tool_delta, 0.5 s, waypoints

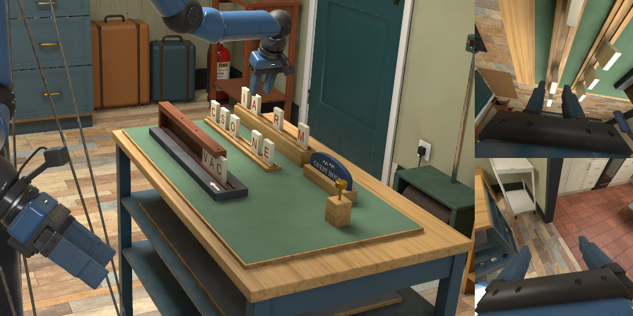R -164 497 818, 80 58 -11, 7 -28 -96, 94. L 91 580 1950, -16 93 34, -90 0 -43, 34. Base. Camera 720, 2 38 93, 100 -4 0

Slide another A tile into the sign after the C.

R500500500 L514500534500500500492 B500500500
